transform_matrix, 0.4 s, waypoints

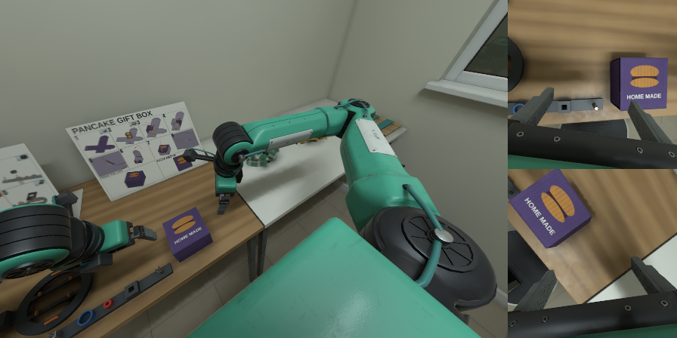R 448 -152 160, 24 17 -96, 89 -44 15, 110. L 435 107 153, 29 -14 -94, -19 -98 9, 110. Base. Camera 122 -48 572, 59 -42 -69, -58 -82 0
right matrix: 0.394 0.887 0.240 0.448 0.884 -0.438 0.166 -0.152 0.252 0.146 -0.957 0.160; gripper: 0.110
left matrix: 0.937 -0.188 0.295 0.435 -0.152 -0.978 -0.141 0.107 0.315 0.088 -0.945 0.153; gripper: 0.110
base: 0.000 0.000 0.000

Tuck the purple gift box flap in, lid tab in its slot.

done
